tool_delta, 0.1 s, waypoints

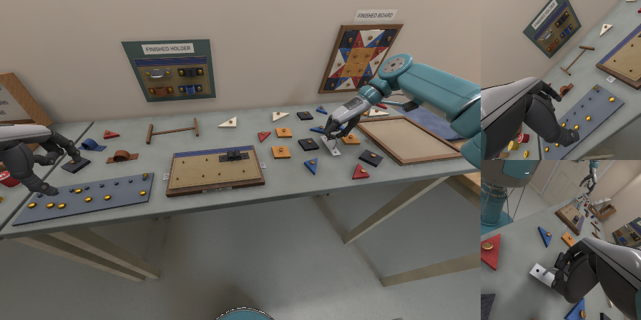R 312 337 428, 0 100 -1, -99 0 -15, 0, tips 18 37 105, 20 52 107, 7 44 66. L -357 249 208, 0 100 0, 15 0 -99, 47, tips 15 -5 124, 16 -89 125, 6 -44 74. Base. Head -9 46. Camera 380, 0 72 70, 100 0 0

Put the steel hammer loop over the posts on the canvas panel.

R501519448501500501501t501511494i501490493m500500498 L499500500500500500501t500501500i500500500m500500500 B500501500 E496500
